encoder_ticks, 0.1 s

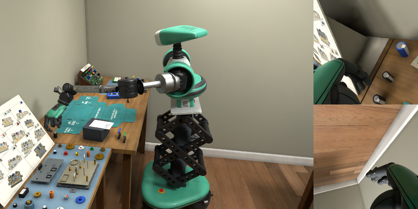R joints -21 8 0 47 0 -79 40, -200 -287 452, -95 32 -1, -20 -63 -75, 96, tips 15 -12 123, 21 106 124, 4 106 125, -13 107 122, -28 104 102. L joints 99 38 -103 56 60 -72 84, 690 393 862, -1 0 -100, -54 -84 0, 34, tips 15 -22 124, 24 -72 125, 6 -71 125, -10 -40 66, -21 -39 59. Torso joints 212. Base. Camera 126 1507 1546, 2 -91 -41, -100 -6 7
1807,2139,2043,2586,2046,1151,2508,96,15,-12,123,21,106,124,4,106,125,-13,107,122,-28,104,102,3171,2481,878,2681,2725,1231,3001,34,15,-22,124,24,-72,125,6,-71,125,-10,-40,66,-21,-39,59,212,0,0,2048

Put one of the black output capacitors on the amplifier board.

1807,2139,2043,2586,2046,1151,2508,96,15,-12,123,21,106,124,4,106,125,-13,107,122,-28,104,102,3156,2477,876,2677,2716,1241,3016,34,15,-22,124,24,-72,125,6,-71,125,-10,-40,66,-21,-39,59,212,0,0,2048
